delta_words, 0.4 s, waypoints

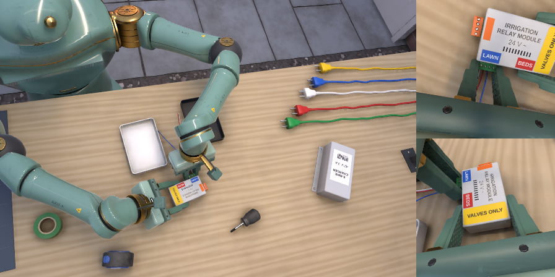R 71 838 166, 76 54 37, 43 0 -90, 56. L 101 839 228, 9 98 -19, -90 0 -43, 19. Camera 857, 17 92 37, 98 -18 0

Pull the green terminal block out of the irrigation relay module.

R right 1 near 3 close 10 L left 3 away 5 ccw 2 close 19
